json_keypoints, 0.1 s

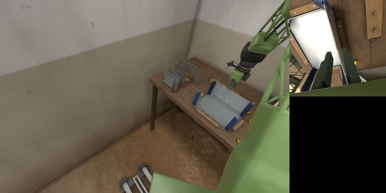R 747 -128 137, 0 0 -100, 79 -61 0, 24. Camera 15 216 706, 66 19 -73, 28 -96 0
{"arm": {"points": [746.9, -128.7, 257.3, 729.8, -115.0, 137.3, 764.6, -141.9, 137.3]}}

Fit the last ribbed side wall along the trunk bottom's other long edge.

{"arm": {"points": [781.7, -89.5, 262.9, 764.1, -75.9, 143.0, 799.0, -102.8, 142.9]}}
